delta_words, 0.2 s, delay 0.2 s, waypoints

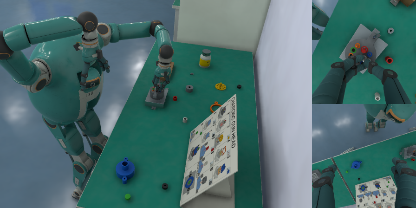R -226 672 962, 0 100 0, 46 0 89, 126, tips 0 -75 146, 12 74 147, -12 74 147. L 53 969 1304, -9 99 5, 93 7 35, 0, tips 0 7 146, 12 -8 147, -12 -5 146. Base. Camera 1067, 2 64 77, 100 -3 0

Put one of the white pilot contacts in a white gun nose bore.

R left 1 away 1 L up 1 open 6t500505499i500495499m500494500 B500500500
